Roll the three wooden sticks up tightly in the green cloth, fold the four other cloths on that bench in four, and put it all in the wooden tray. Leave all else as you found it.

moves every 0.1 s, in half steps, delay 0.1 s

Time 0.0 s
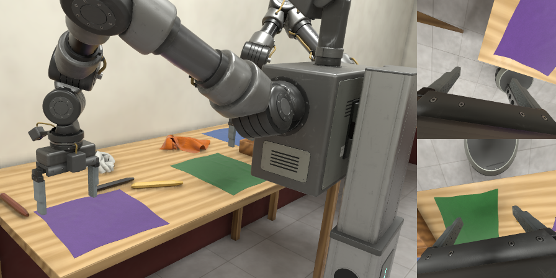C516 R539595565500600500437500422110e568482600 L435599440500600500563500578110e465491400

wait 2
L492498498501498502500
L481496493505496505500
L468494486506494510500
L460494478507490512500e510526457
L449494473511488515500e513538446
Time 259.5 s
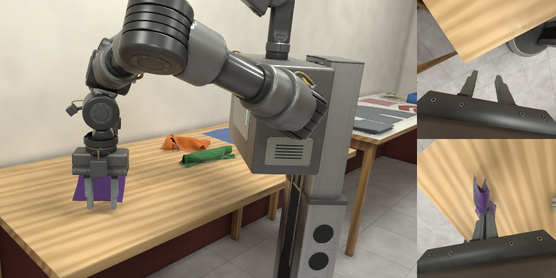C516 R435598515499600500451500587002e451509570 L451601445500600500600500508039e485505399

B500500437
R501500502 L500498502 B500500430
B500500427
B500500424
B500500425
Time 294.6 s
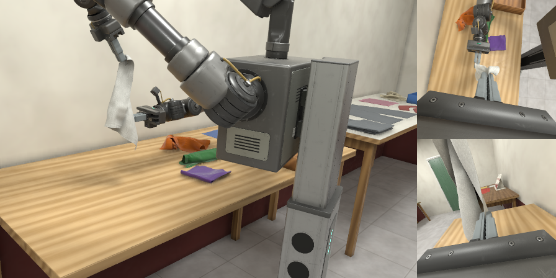C516 R439583572432504427427500568002e532566664 L439532559537587533566501425002e446481477

R506494508508498494500 L497506495500496500500
R508492510511496490500 L496508493500494500500
R511488513514496487500 L496510491498492500500
R511488513516496485500 L495512488498492500500
R513486515518496484500e500432510 L495514488500492502500
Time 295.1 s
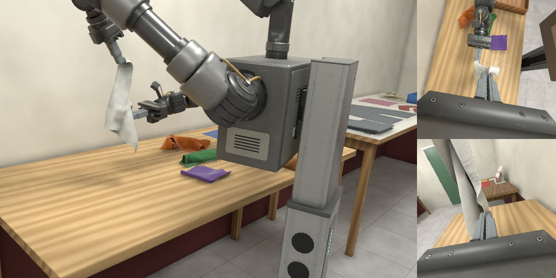C516 R441581574434515426425500566002e533559666 L438534557536587534570500428002e444482475

R513486514516494483500e498428508 L495514488500490502500
R513486514516494483500e501432506 L495514488500490502500
R511488515516494483500 L493514488498490500500
R513488515518494484500 L494514490498492500500
R512486517518496484500 L494516490498492501500
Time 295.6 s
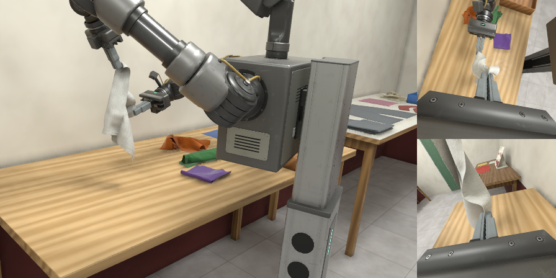C516 R444577578441534427422501563002e533543668 L436538554532588536575500434002e442485470

R513484515518496486500 L496516491500492502500
R511484513518494486500 L496516491500492502500
R511484513518494486500 L496516491498492500500
R511484513518494486500 L496518493498492500500
R511482515518494486500 L496518493498492501500
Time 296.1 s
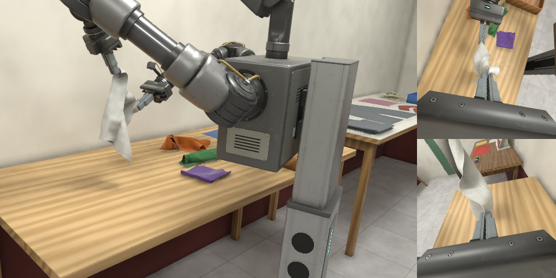C516 R447574582449552431420501560002e533529667 L435542552529588537580499439002e440488466

R511480515520494486500 L497516495500494502500
R511478513520494486500 L499516494500494502500
R512480511519494488500 L499518496498494500500
R511480513519494488500 L497520495498494500500
R511478515521494489500 L497520497498494501500
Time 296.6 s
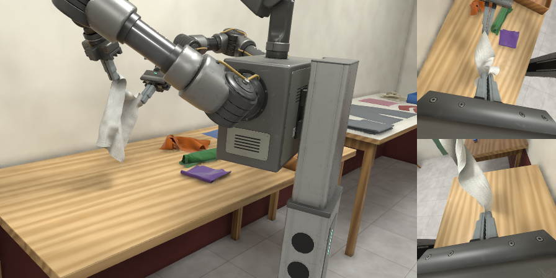C516 R450569585459568439417501556002e531515663 L434546551526589538583499444002e439491464

R511478513521494489500 L499518496500494502500
R512478511519494488500 L499516496500494502500
R512478511519494488500 L499518494498494501500e498504493
R511478513519494488500 L497518495498494500500e499502496
R511478515521494489500 L499518498498494500500
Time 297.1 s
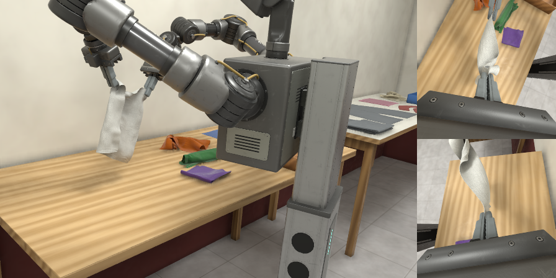C516 R453563589471582451414500551002e529500655 L433552549523590538586500449002e437493462

R511478513519494488500 L499518498500494502500
R509480513519494490500 L499518496500494502500
R510482511517494490500 L499516496
R508484508514496493500 L499512498498496500500
R506488508512498495500 L499510498
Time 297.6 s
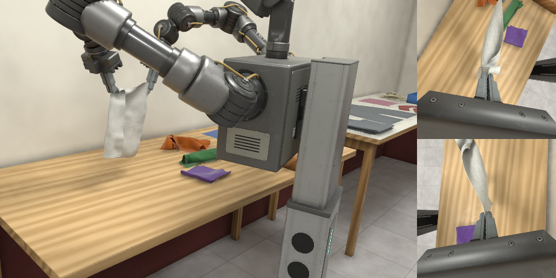C516 R455558592480590462412500547002e528492648 L433556549521590538588500452002e436495461

R504492507507498496500
R503494503505498497500 L500504500500498502500
L500502500
hold
hold
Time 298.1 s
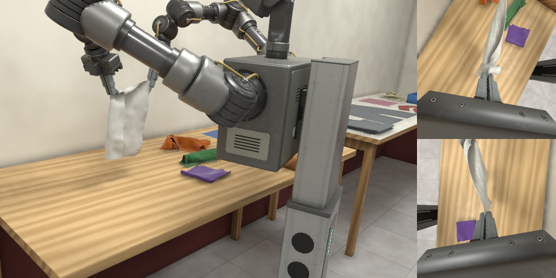C516 R456557593482593467411500546002e527488644 L433557548520591537589500454002e436496460

hold
hold
hold
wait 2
R500498500 L502502500502500499500
R500496500 L501506502505500495500
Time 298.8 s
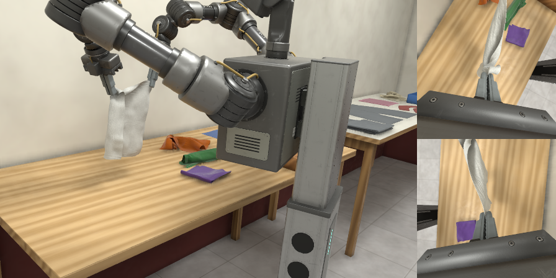C516 R456557593482593467411500546002e527488644 L433557549520591538589500454002e436496460

R499490498 L503514505512500493500
R497486495 L504522507516500492500
R496482491498500500500 L506528510521500489500
R496480491 L507530512524500487500
R498480493498500501500 L507532512526500486500
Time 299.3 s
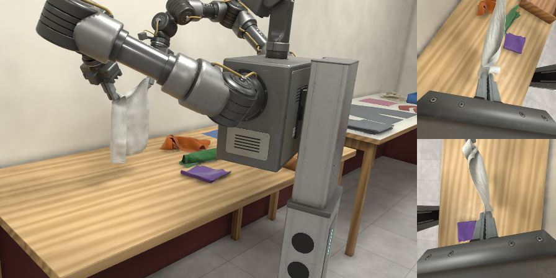C516 R455554591482592466412500547002e527487643 L434562550526583549589499454002e433503455

R498478493 L507532514526500486500
R498478493 L507530514526498486500
R496478493 L507530512526498488500
R496480493498500501500 L507530512526500488500
R496480491 L507532514526500488500
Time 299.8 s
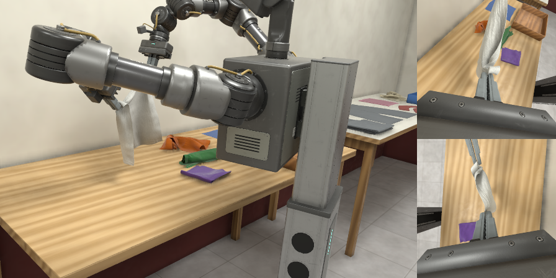C516 R454548590481592465412500547002e527484641 L436570554534567566589500454002e429520446

R498480493498500501500 L508530516526500486500
R498480493 L512526519526500486500e498558483
R496478491498498501500 L513524522526500486500e498554489
R496478491498498501500 L515522524526500488500
R496478491496500501500 L514520526526500488500
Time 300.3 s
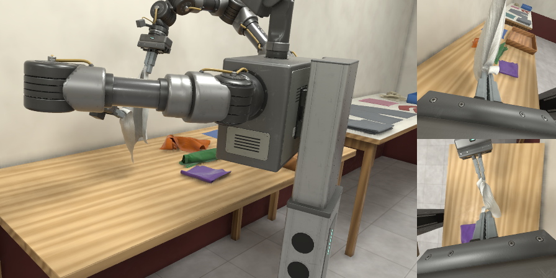C516 R453543588481591463411500546002e527483639 L438577559541547578589499453002e428535442

R496480493496500501500 L514518528524498487500
R496480493495500503500 L516516529524498487500
R496480491 L516516529524500487500
R496480491495500503500 L514516526521500489500
R496480491 L513514524519500488500
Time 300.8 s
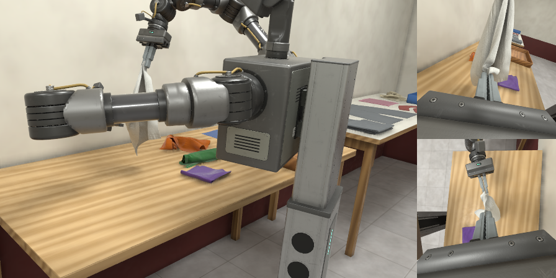C516 R452538585479590461411500546002e528482638 L442581566545524586589500453002e428550443

R496484493 L510512519516500492500
R497486495498500501500 L509512515512500493500
R499490498 L506510510507500496500
R500492498 L504506507505500497528
hold
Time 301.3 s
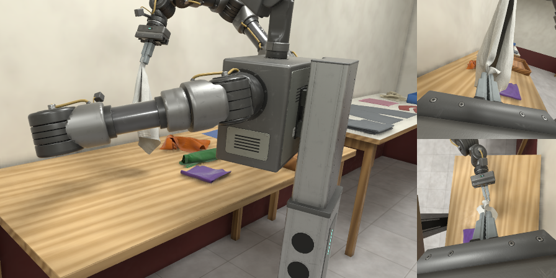C516 R451535584478588459411500546002e528481637 L444583570546510588589500454002e429560446

hold
hold
hold
hold
hold
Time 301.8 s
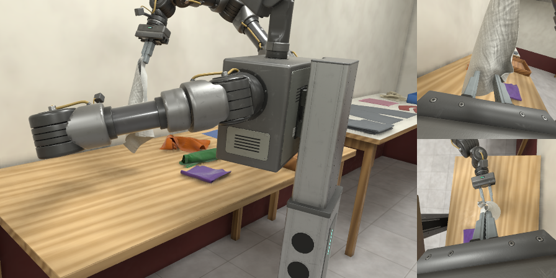C516 R451535584478588459411500546002e528481637 L444584570546510588589500454030e429561447

hold
L500500498
L499502496
L496504491500500500503
L490506481
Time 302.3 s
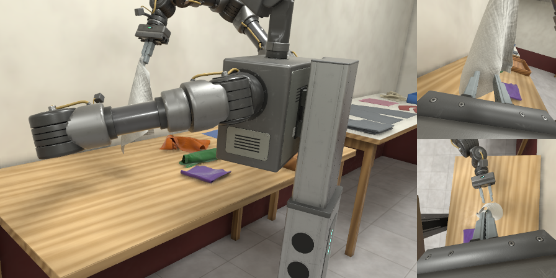C516 R451535584478588459411500546002e528481637 L444584569546510588589500454030e429561446

L485508470500500500507
L481512460
L477514457500500500503
L476516455
L476514455500500500503e510494469
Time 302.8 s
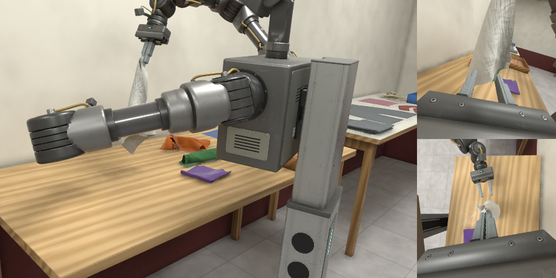C516 R451535584478588459411500546002e528481637 L440587561546510588589500454040e431561440

L479514458e509494473
L480512462e508494477
L485512470
L487508476500500500503
L492506484
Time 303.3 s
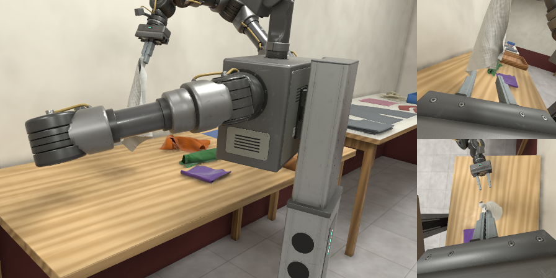C516 R451535584478588459411500546002e528481637 L435590551546510588589499454046e433560433

L494502490
L497502495
hold
hold
hold
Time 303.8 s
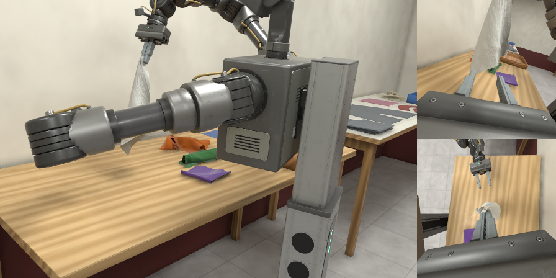C516 R451535584478588459411500546002e528481637 L434591549546510588589499454046e434560432

hold
hold
hold
hold
hold
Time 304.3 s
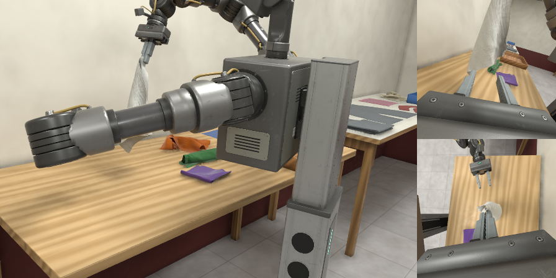C516 R451535584478588459411500546002e528481637 L434591549546510588589499454046e434560432

hold
hold
hold
hold
hold
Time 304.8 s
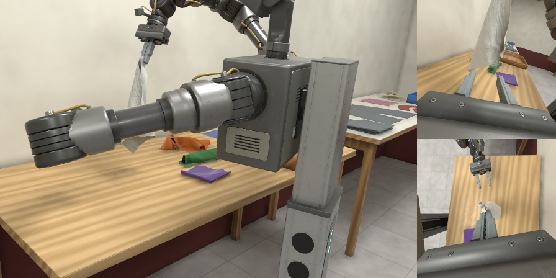C516 R451535584478588459411500546002e528481637 L434591550546510588589499454046e434560432

hold
hold
hold
hold
hold
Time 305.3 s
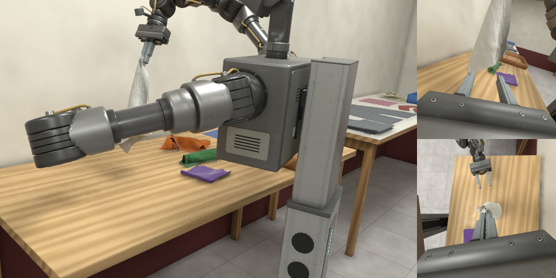C516 R451535584478588459411500546002e528481637 L434591550546510588589499454046e434560432

hold
hold
hold
hold
hold
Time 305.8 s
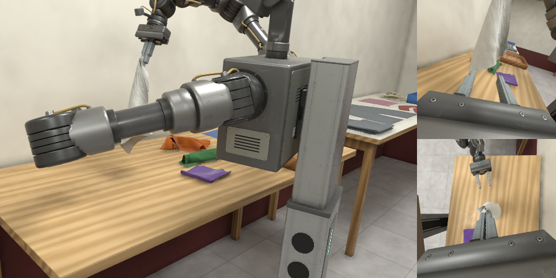C516 R451535584478588459411500546002e528481637 L434591550546510588589499454046e434560432

hold
hold
hold
hold
hold
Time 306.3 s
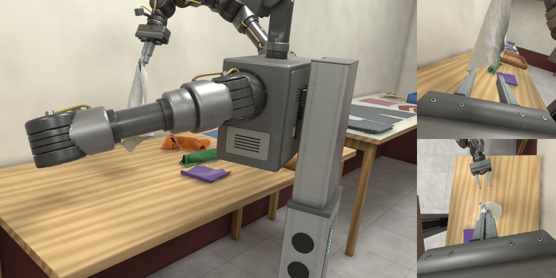C516 R451535584478588459411500546002e528481637 L434591550546510588589499454046e434560432

hold
hold
hold
hold
hold
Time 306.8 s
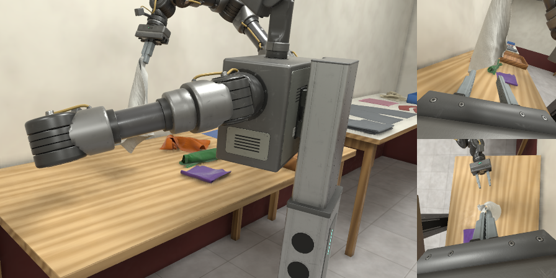C516 R451535584478588459411500546002e528481637 L434591550546510588589499454046e434560432

hold
hold
hold
hold
hold
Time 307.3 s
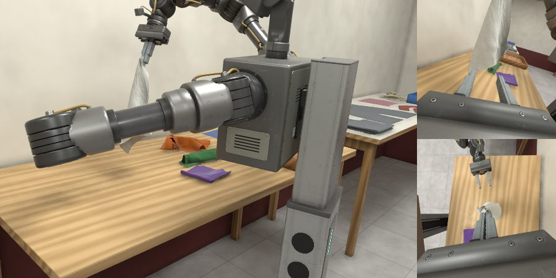C516 R451535584478588459411500546002e528481637 L434591550546510588589499454046e434560432

hold
hold
hold
hold
hold
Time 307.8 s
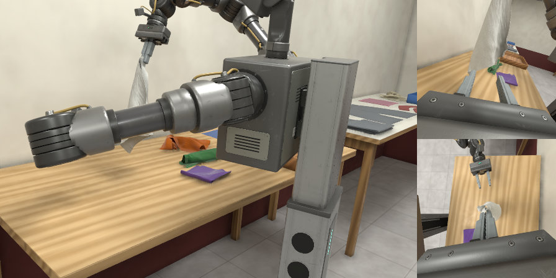C516 R451535584478588459411500546002e528481637 L434591550546510588589499454046e434560432

hold
hold
hold
hold
hold
L504496501500502500500
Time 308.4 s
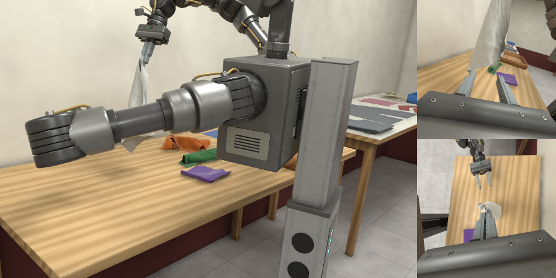C516 R451535584478588459411500546002e528481637 L434591550546510588589499454046e434560432

L509494504502504500500
L517488508502506500500
L524484512502508499500
L529480515502510499500
L535478517502512499500
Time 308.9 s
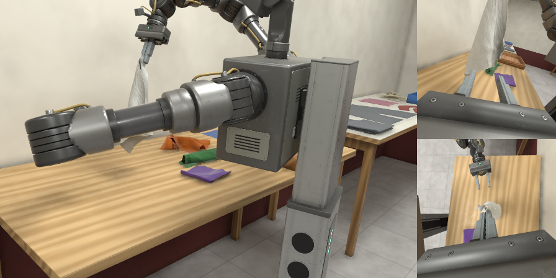C516 R451535584478588459411500546002e528481637 L436589551549509587587500451046e433559433

L533478516502514500500
L531480516502512500497
L525484514502510500500
L520486511500508498500
L513490505
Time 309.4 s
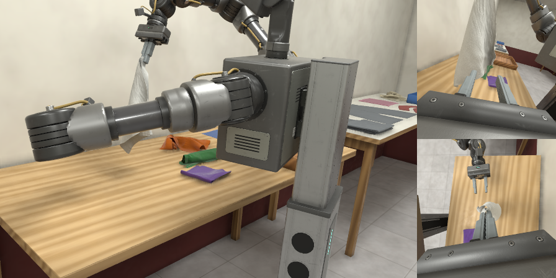C516 R451535584478588459411500546002e528481637 L444584555558508581581501442043e431559438

L509494504
L504498501502502500500
hold
L500500500500500500500
hold
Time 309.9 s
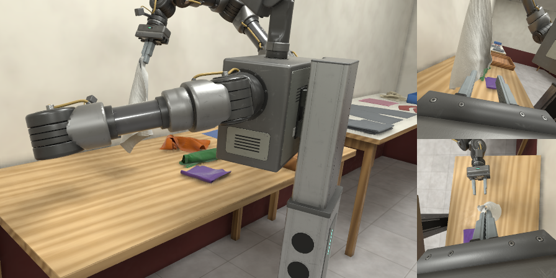C516 R451535584478588459411500546002e528481637 L446582556560507580580501440043e431558439

hold
hold
hold
hold
L501500502
L505500505500500500497
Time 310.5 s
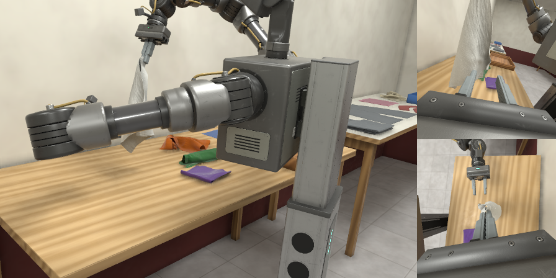C516 R451535584478588459411500546002e528481637 L446582556560507580580500440043e431558439

L510500511
L513498514
L516498518
L518498521500500500496
L519498523e493498519
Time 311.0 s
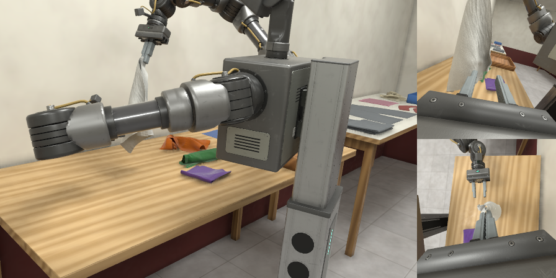C516 R451535584478588459411500546002e528481637 L449582559560507580580500440036e430559441

Re504496499 L519498523
L520498521
L520498521500500500495
L518498519
L516498518
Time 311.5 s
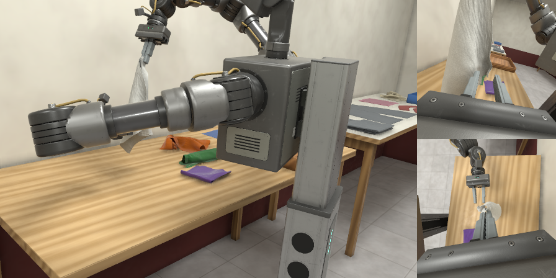C516 R451535584478588459411500546002e528480637 L454582565560507580580500440031e429559446

L513500515
L511500513
L506500508
L505498505
hold
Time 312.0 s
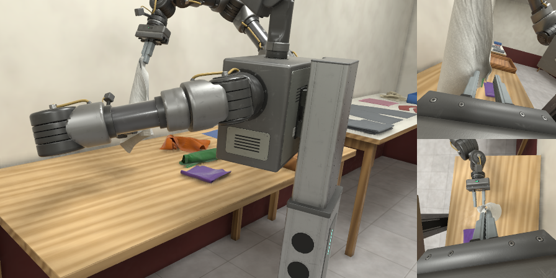C516 R451535584478588459411500546002e528480637 L456582568560507580580500440031e428560449

hold
hold
L500500500500500500489
hold
hold
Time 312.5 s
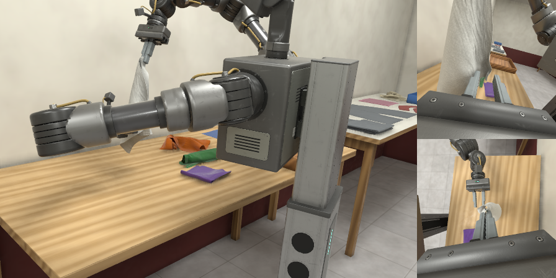C516 R451535584478588459411500546002e528480637 L456582568560507580580500440022e428560449

hold
L500500500500500500490
hold
hold
hold
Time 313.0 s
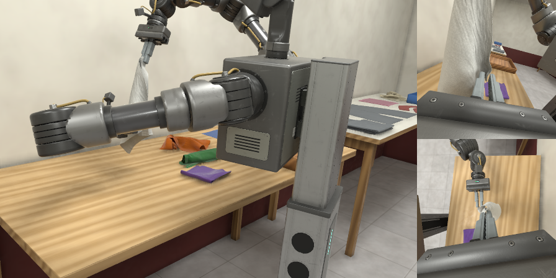C516 R451535584478588459411500546002e528480637 L456582568560507580580500440010e428560449

L500500500500500500490
hold
hold
hold
hold
